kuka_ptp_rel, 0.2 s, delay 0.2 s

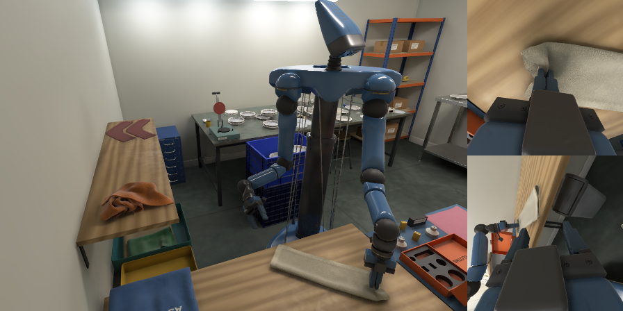R joints 38 -9 100 69 -72 -23, 489 -282 843, 79 51 -35, 2 -58 -81, 71. L joints -2 39 54 1 -79 -7, 706 184 821, 23 -3 -97, -15 -99 0, 7. Torso joints 655. Base. Camera 1462 -144 1676, -87 -23 -44, -25 97 -2

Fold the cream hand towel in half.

R: PTP_REL {A1 -0.05, A2 0.03, A3 -0.05, A4 -0.02, A5 0.05, A6 0.01}
L: PTP_REL {A1 -0.52, A2 0.53, A3 2.61, A4 0.10, A5 -3.81, A6 1.16}
L: GRIP(5.7)
